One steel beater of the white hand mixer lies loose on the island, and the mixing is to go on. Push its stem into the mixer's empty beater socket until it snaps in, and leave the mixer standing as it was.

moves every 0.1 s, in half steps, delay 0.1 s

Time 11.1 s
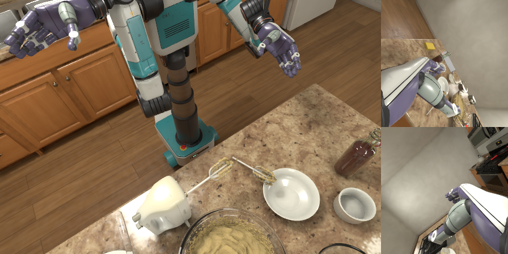C554 R428558346497515401400490502093t515490622i521603619m504605623r487605619l472601598e461634377 L555609382469504405412461527093t515510622i521397619m504395623r487394619l472398598e565665477

hold
R505502492498498502500 L500500498500502496500t500496500i500503501m500504500r500504500l500502501
R516508475494494506500 L497504492499506488500t500493500i500506502m500507500r500507500l500505503
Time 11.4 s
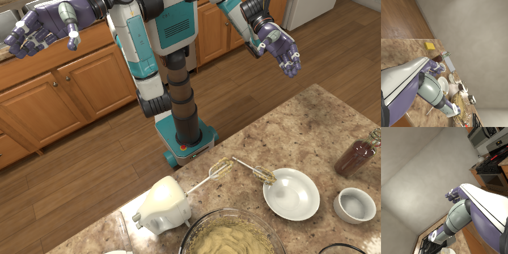C554 R428558346497514401400490502093t515490622i521603619m504605623r487605619l472601598e461634377 L555609382469504405412462527093t515510622i521397619m504395623r487395619l472399598e565665477

R531516454489490513500e471554518 L497510486500512480500t500490500i500509503m500510500r500510500l500507504
R541522437485486517500e450570522 L494512480500518474500t500490500i500510503m500511500r500510500l500506503
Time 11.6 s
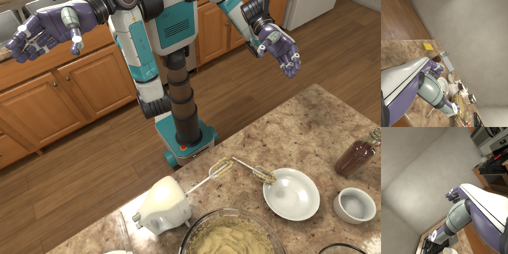C554 R430559342499512401401487499093t515490622i521603619m504605623r487605619l472602598e461637378 L554610381466506406411467530089t515504622i521401620m504400623r488400620l472402600e566665478

R547526428483480519500 L494512478500520470500t500489500i500511502m500511500r500511500l501507503
R547528428483478517500 L494512478500520468500t500489500i500511501m500511500r500511500l501508503
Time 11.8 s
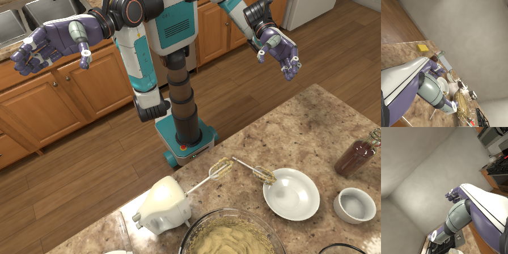C554 R435561334504506400402480495093t515490622i521603619m504605623r487605619l472602598e455645380 L553611378460510409410477537076t515498622i521407622m504407623r488407620l472406602e568664481

R545530432483476517500 L494514478500520468500t500490500m500511500r500511500l501509503
R543532434483476517500 L494512476500520468500t500493500i500506500m500505500r500504500l500509503
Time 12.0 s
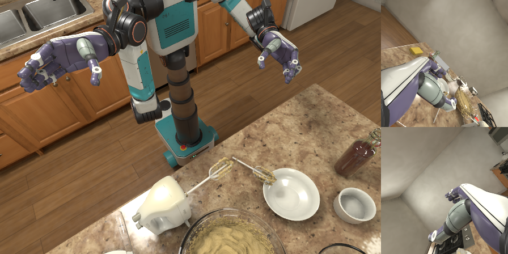C554 R441564326513501401405473488093t515490622i521603619m504605623r487605619l472602598e450652384 L553613376455515412411488544062t515491622i521415623m504414623r488414620l472411604e571662483

R537532439483476515500 L492512477500520468500t500494500i500505500m500505500r500504500l500504501
R536532441485474515500 L494512476498520468500t500499500i500506500m500502500r500503500l500503501
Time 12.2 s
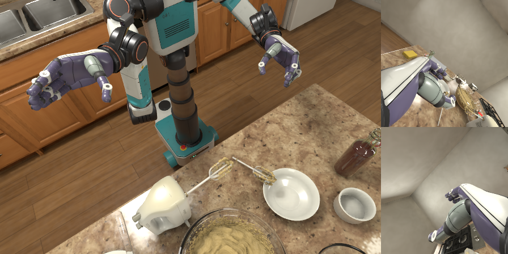C554 R446568319522496402408465481093t515490622i521603619m504605623r487605619l472602598e444657387 L552615373451521416414499550054t515487622i521418623m504418623r488417620l472417606e573660485

R534530445485472515500e429522514 L494512478498520470500t501483497i499514499m500508499
R530530448487472515500e425514510 L492512479500520470500t500503500i500501500m500501500
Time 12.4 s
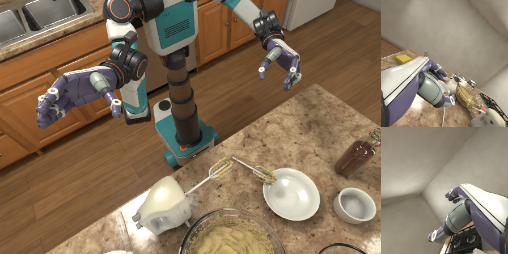C554 R450571312532492405413459474093t515490622i521603619m504605623r487605619l472602598e438661389 L551617371447526419418510557049t515485622i521422623m504420623r488419620l472418606e576657486

R526530450489472515500 L492512477500520468500t500503500i500496500
R525528454489472515500 L494510476500520468500t499506500
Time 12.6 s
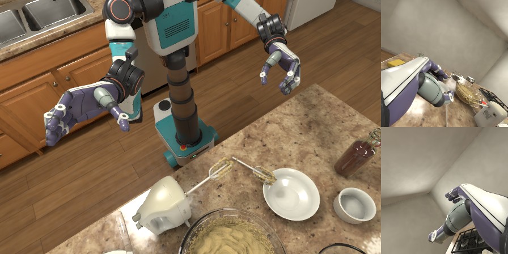C554 R454575306542490410418453467093t515490622i521603619m504605623r487605619l472602598e430663390 L550618368444532423425519563041t515481622i521426623m504423623r488420620l472419606e579654486

R523528456489472515500 L494512476500520468500t500501500
R519526458491472515500 L492512477500520468500
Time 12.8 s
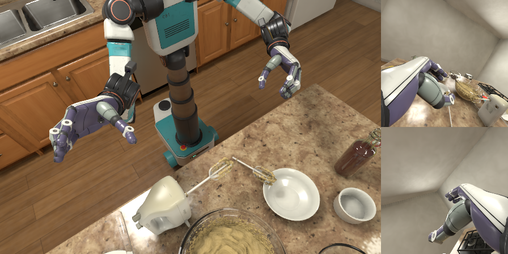C554 R457578301552490415425447460093t515490622i521603619m504605623r487605619l472602598e423663391 L549620366443539428433528568048t515484622i521421623m504421623r488420620l472419606e582650486

R517526463493472517500e417472492 L490512477500520468500
R515526467495472516500e407458489 L492510479500520468500
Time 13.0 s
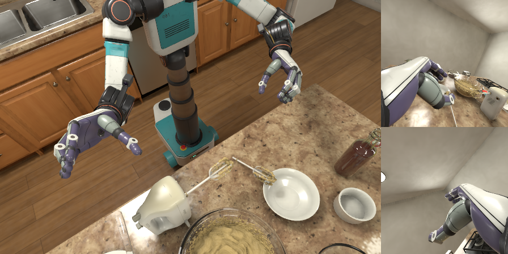C554 R459581297561490422433442454093t515490622i521603619m504605623r487605619l472602598e417661391 L548621363443546432442536573048t515484622i521421623m504421623r488420620l472419606e585646484

R512524471495472516500e413450491 L492510479500520468500
R510524473497472518500e417442490 L490510477500520468500
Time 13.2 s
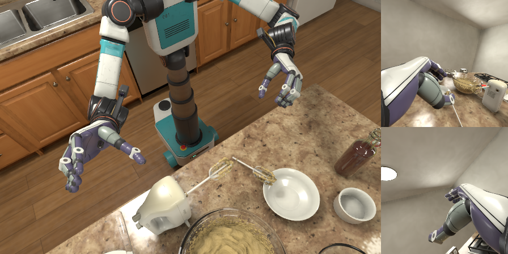C554 R461584294570493429442437449093t515490622i521603619m504605623r487605619l472602598e407657390 L547623360444553436453543577048t515484622i521421623m504421623r488420620l472419606e587641483

R506526475499472518500e419434488 L490512477500520468500
R504524478501472518500e429430489 L492512477500520468500
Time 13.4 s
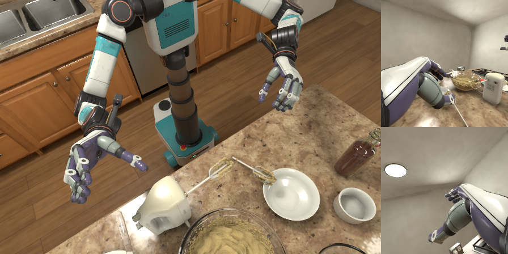C554 R463588291578498437452433444093t515490622i521603619m504605623r487605619l472602598e398651389 L546625358446559440465549580048t515484622i521421623m504421623r488420620l472419606e589636481

R505522482502474520500e441426489 L492512477500520468500
R503522486504474520500 L490510477500520470500
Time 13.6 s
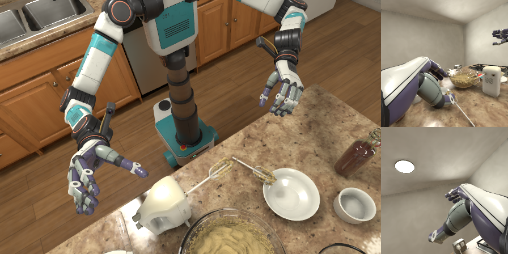C554 R464590289584503445463430439093t515490622i521603619m504605623r487605619l472602598e390644388 L545626355449565444477552582048t515484622i521421623m504421623r488420620l472419606e591630478

R499526488506474520500 L490512477500520470500
R497524488508474519500 L490512477500520468500
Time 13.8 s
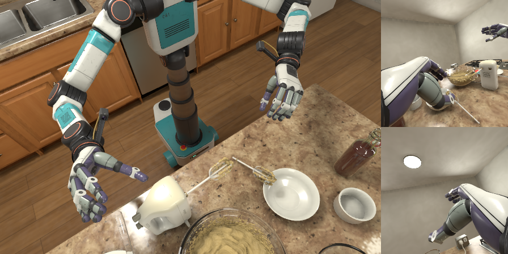C554 R464594288588510454474429434093t515490622i521603619m504605623r487605619l472602598e385636387 L544628353453571448489554583048t515484622i521421623m504421623r488420620l472419606e592625475

R497522492510476521500 L488512479499520466500
R496522494510478523500e481438489 L488512479499520466500
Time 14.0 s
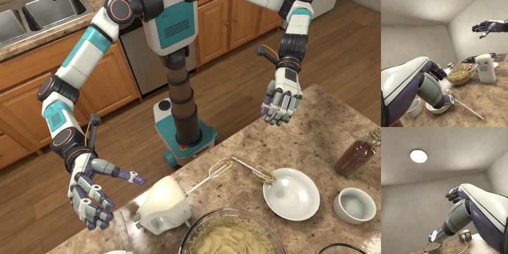C554 R464597286591518464486430430093t515490622i521603619m504605623r487605619l472602598e382629386 L543630350458576451503555583048t515484622i521421623m504421623r488420620l472419606e592620471

R492524497510478523500 L488512477500520468500
R492528499512478523500 L490514477500520468500
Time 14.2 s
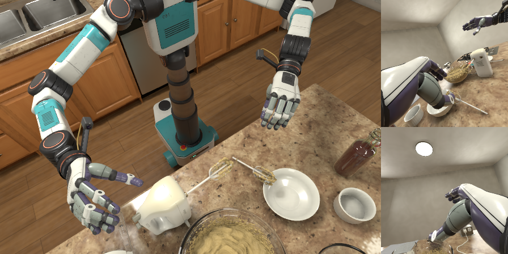C554 R464600286592528472498432427093t515490622i521603619m504605623r487605619l472602598e380623385 L542631348464581453516554582048t515484622i521421623m504421623r488420620l472419606e591617467

R492526503512480523500e501470492 L490514477500520468500
R492524505514482525500e507480491 L490512479500520468500
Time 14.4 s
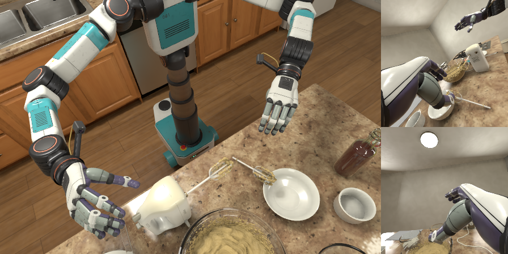C554 R463602286592534479507435425093t515490622i521603619m504605623r487605619l472602598e379618384 L542633346469584455526553581048t515484622i521421623m504421623r488420620l472419606e589616463

R492526505514484525500 L488512479500520468500
R490526507514484525500 L488514477500520468500
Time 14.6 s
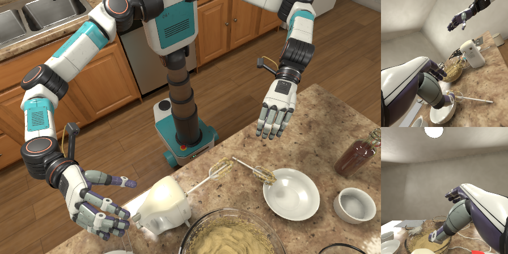C554 R462606287589543488519440422093t515490622i521603619m504605623r487605619l472602598e380616383 L541634343476587457538549578048t515484622i521421623m504421623r488420620l472419606e587615459

R491526509516484525500 L488514477500520468500
R491526509516486525500 L488514479500520468500
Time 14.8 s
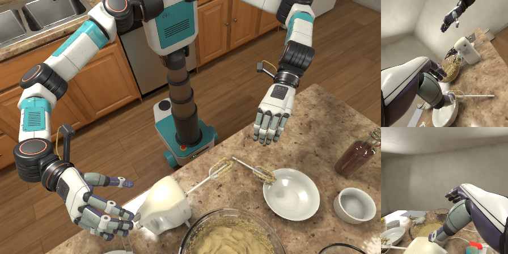C554 R461610288584554498531448420093t515490622i521603619m504605623r487605619l472602598e381614381 L539637340485590459553542574048t515484622i521421623m504421623r488420620l472419606e584614455

R491526511516486527500 L488514479500520468500
R491526513516486527500 L490514479500520468500
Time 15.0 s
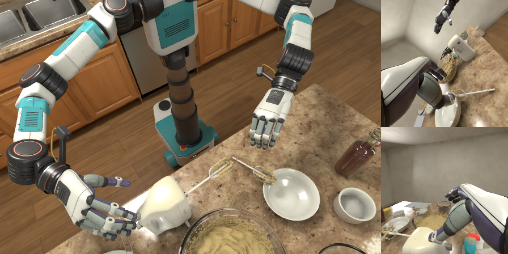C554 R459613290579562506540457419093t515490622i521603619m504605623r487605619l472602598e383612380 L538639338493591459563535569048t515484622i521421623m504421623r488420620l472419606e582613451

R493528513516488525500 L490518477498520468500
R497532514516488525500 L490524473498520468500e469488462
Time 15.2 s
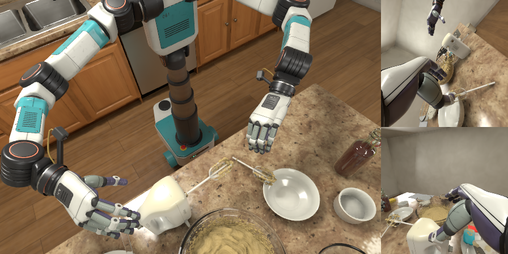C554 R458617291572568514548467419093t515490622i521603619m504605623r487605619l472602598e385610378 L538640335501591459572528564048t515484622i521421623m504421623r488420620l472419606e579611447

R511538517512490521500 L494538470500516474500e467496464
R527546518507496512500 L502554468501508486500e466516471
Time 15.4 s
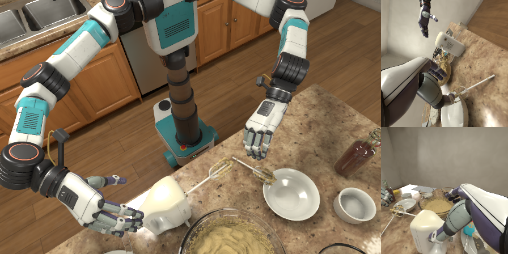C554 R458621293565573521554476419093t515490622i521603619m504605623r487605619l472602598e387609377 L537643332509590458579519558048t515484622i521421623m504421623r488420620l472419606e575610443

R531542516 L506556473500502494500e470528476
R525530512 L507542481e479522486
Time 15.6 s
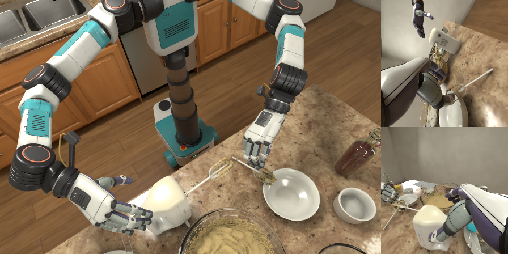C554 R461626295562575524555480419093t515490622i521603619m504605623r487605619l472602598e387610376 L537650328511590458581516556048t515484622i521421623m504421623r488420620l472419606e571612439

R515516509 L503524490
hold
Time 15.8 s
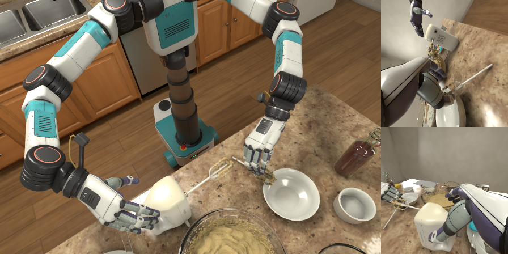C554 R464629296562575523555479419093t515490622i521603619m504605623r487605619l472602598e387611377 L538654327512590458581515556048t515484622i521421623m504421623r488420620l472419606e569614438

R500500502 L500500500
hold
hold
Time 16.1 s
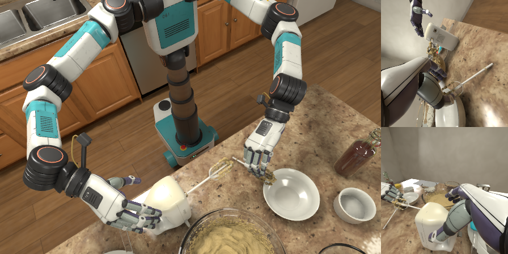C554 R464630296562575523555479419093t515490622i521603619m504605623r487605619l472602598e387612377 L538655326512590458581516556048t515484622i521421623m504421623r488420620l472419606e568615437

hold
hold
L500498502
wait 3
R508508505500498500500 L500506498
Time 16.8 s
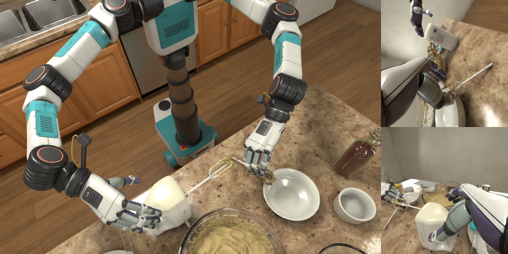C554 R464630296562575523555479419093t515490622i521603619m504605623r487605619l472602598e387612377 L538655326512590458581516556048t515484622i521421623m504421623r488420620l472419606e568615437

R519518509 L504516494498500500500
R529526512 L505524490
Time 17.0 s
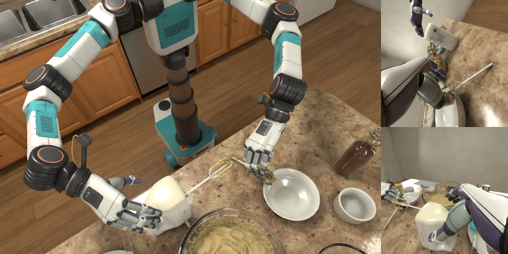C554 R465630297562575524556479420093t515490622i521603619m504605623r487605619l472602598e387612377 L538655326512590458581516556048t515484622i521421623m504421623r488420620l472419606e568615437

R533530513 L507528487498500498500
R529530514 L505526488
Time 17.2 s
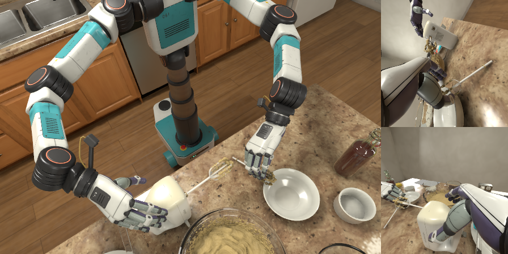C554 R468633298562575524556479420093t515490622i521603619m504605623r487605619l472602598e388613377 L539658325512590457581516556048t515484622i521421623m504421623r488420620l472419606e567617437

R523526510 L503522492498498498500t500498500i500502500m500502500r500502500l500502500
R519518509 L502514494t500495500i500505500m500505500r500505500l500505501
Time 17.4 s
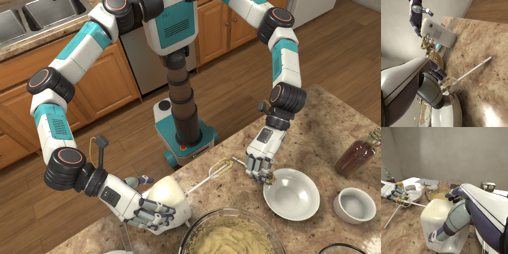C554 R471637299562575524556479420093t515490622i521603619m504605623r487605619l472602598e388615377 L539661323512589457581516556048t515484622i521421623m504421623r488420620l472419606e565619436

R513512507 L502510496m500505500r500505500l500503501
L502504498i500505500m500505500r500506500l500502500
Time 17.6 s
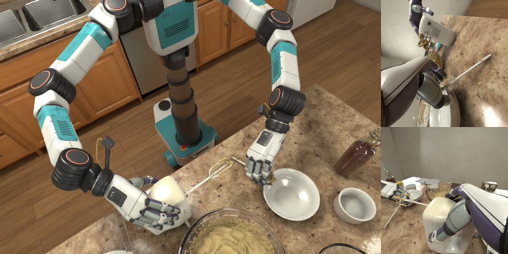C554 R474639300562575524556479420093t515490622i521603619m504605623r487605619l472602598e388616377 L540663323513589456581516556044t515482622i521423623m504423623r488422620l472421607e564620435

Lt500497500i500504500m500505500r500506500l500504501
Lt500497500i500504500m500505500r500506500l500505501
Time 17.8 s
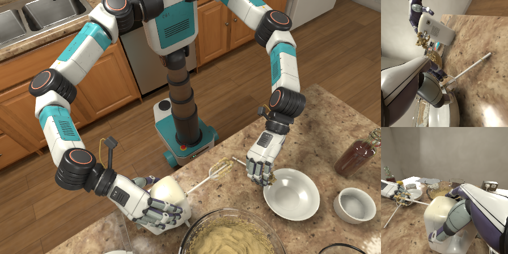C554 R474640300562575524556479420093t515490622i521603619m504605623r487605619l472602598e388616377 L540664322513589456581516556039t515480622i521426623m504426623r488426620l472423607e563620435

Rt500502500i500499501m500498500r500498500l500499501 Lt500496500i500504500m500505500r500506500l500507500
R500498500t500505500i500496501m500495500r500495500l500497502 Lt500496500i500504500m500505500r500506500l500505500
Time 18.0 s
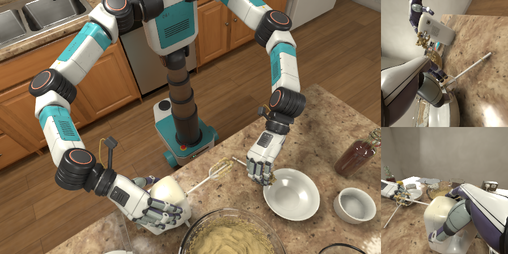C554 R474640300562575524556479420093t515490622i521603619m504605623r487605619l472602598e388616377 L540664322513589456581516556035t515479622i521428623m504429623r488429620l472425608e563620435

Rm500495500 Lt499496500i500504500m500505500r500506500l500504500
Rt500504500i500497501m500495500r500496500l500497502 Lt499495500i500504500m500505500r500506500l500505500
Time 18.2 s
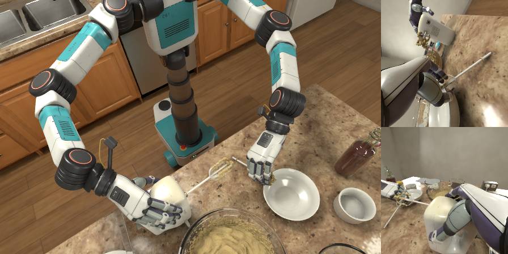C554 R474640300562575524556479420093t515491622i521603619m504604623r488604620l472601599e389616377 L540664322513589456581516556031t516477622i521430623m504432623r488433620l472429608e563620435

Rt500504500m500495500r500496500l500496502 Lt500501500i500504500m500505500r500506500l500505500
Rt500505500m500495500r500495500 Li500504500m500505500r500506500l500505500
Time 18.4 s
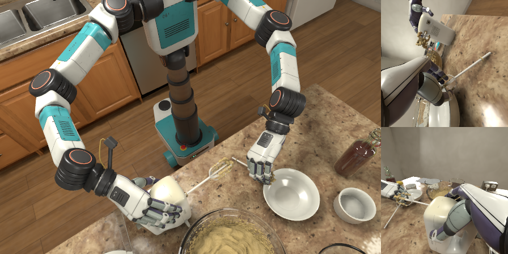C554 R474640300562575524556479420089t515495622i521600620m504600623r488600620l472598600e389616377 L540664322513589456581516556025t515474622i521433623m504436623r488437620l472432608e563620435

Ri500503499m500495500r500496500l500497502 Lt500497499i500499500m500501500r500502500l500505500
Rt500505500m500495500r500496500l500497501 Lt501483496i500504499m500501499
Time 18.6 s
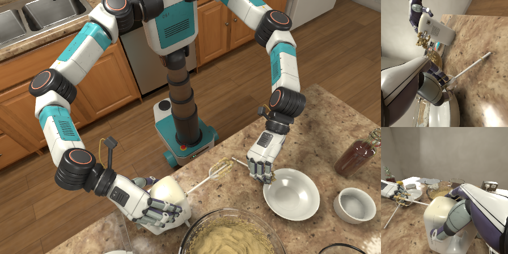C554 R474640300562575524556479420085t515498622i521600620m504596623r488597620l472596602e389616377 L540663322513589456581516556024t515476622i521435623m504439623r488441620l472436608e563620435

Rt500505500m500495500r500496500 Lt502473491i500511497m500503498
Rt500506500i500496501m500498500r500498500 Lt503472489i499514496m500507497r500501499
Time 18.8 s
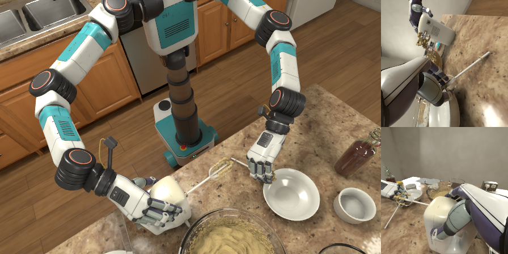C554 R474640300562575524556479420084t515500622i521602620m504595623r488595620l472594602e389616377 L540663322513589456581516556021t515473622i521435623m504438623r488441620l472439608e563620435

Rt501518500i500489503m500495500 Lt502480492i499511497r500500499
Rt501529498i499484503m500491500 Lt503479491
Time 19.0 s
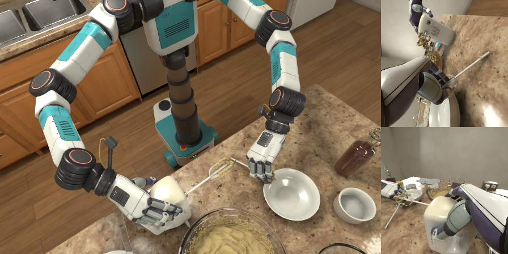C554 R474640300562575524556479420083t515501622i521602620m504595623r488592620l472593603e389616377 L540663322513589456581516556014t515467621i521438622m504438623r488441620l472439608e563620435

Rt501531498i499486503m500489500 Lt503478490i500510497
Rt501531497i499485503m500488500r500499500l500499501 Lt503476489i500510497
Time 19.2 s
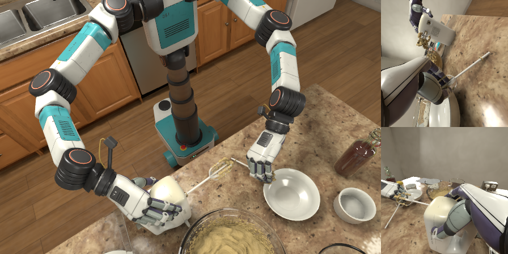C554 R474640300562575524556479420079t515502622i521598621m504594623r488593620l472593603e389616377 L540663322513589456581516556013t515467621i520439622m504439622r488441619l472439608e563620435

hold
hold
Rt502532496
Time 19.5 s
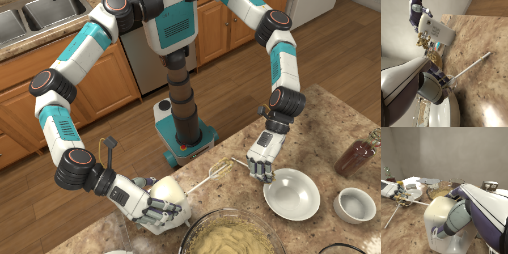C554 R474640300562575524556479420079t515502622i521598621m503594623r488592620l472592603e389616377 L540663322513589456581516556013t515467621i521440622m504440622r488441619l472439608e563620435

hold
L500496502498498500500
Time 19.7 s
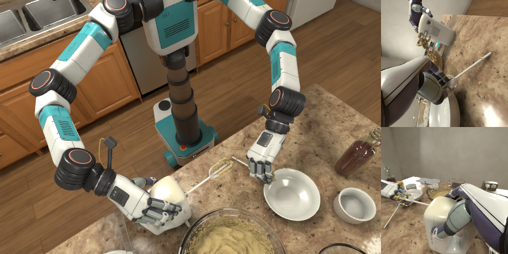C554 R474640300562575524556479420079t515502622i521598621m503594623r488592620l472592603e389616377 L540663322513589456581516556012t515467621i521440622m504440622r488441619l472439608e563620435

L498484506496494502500
L495466514492486507500t503475488i500514496m501511496r500502500l500502500
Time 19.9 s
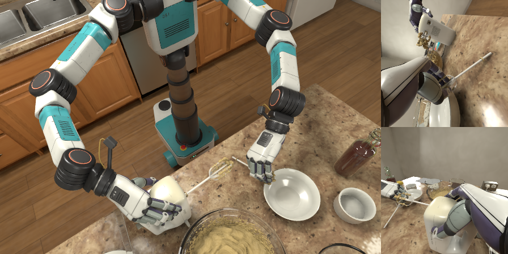C554 R474640300562575524556479420079t515502622i521598621m503594623r488592620l472592603e389616377 L540663322513589456581516557012t515467621i521440622m504439622r487441619l472439608e564620435

R500500502498500500500 L489450519489480509500t503476489i500515496r500504500l500503500e549470536
L486454521485476511500e547470534
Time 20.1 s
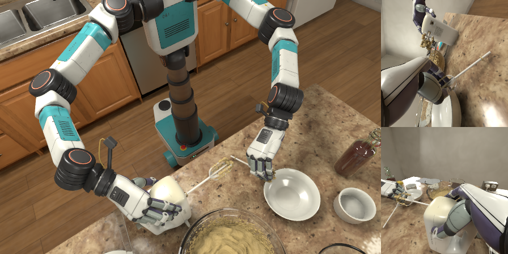C554 R474640300562575524556479420079t515502622i521598621m503594623r488592620l472592603e389616377 L539660324514588454577519560011t515465620i521439622m504439623r487441619l472440608e568619438

R502500500500500500500 L479470520485472513500e532490530
L475484516485472513500t503474488m500510496r501504499
